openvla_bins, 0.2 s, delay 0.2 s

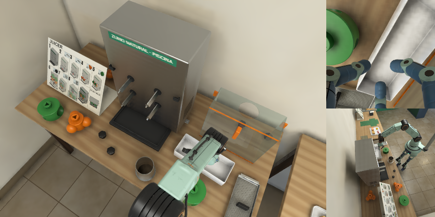R 180 234 983, 1 49 87, 59 -71 39, 34, tips 0 -25 147, 21 12 147, -21 12 147. Base. Camera 1095, 2 -53 -84

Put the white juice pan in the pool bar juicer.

128 130 132 128 128 128 61 128 128 128 128 128 128 128 128 128 128 128 128
